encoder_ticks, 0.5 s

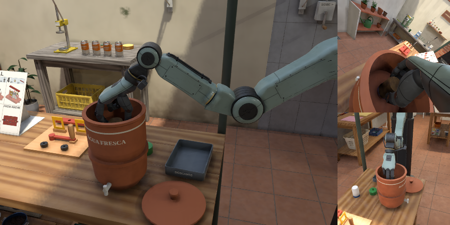R joints 5 49 75 0 -87 -1, 836 -52 227, 0 -1 -100, 100 -8 0, 44, tips 19 24 149, 31 87 150, 8 87 149, -13 51 67. Torso joints 581. Camera 666 775 681, -1 -89 -45, -100 2 -1
2109,2603,2906,2048,1056,2035,44,19,24,149,31,87,150,8,87,149,-13,51,67,581

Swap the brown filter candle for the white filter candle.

2186,2700,2704,2363,1028,1536,29,21,46,144,30,76,148,8,77,147,-13,51,67,581
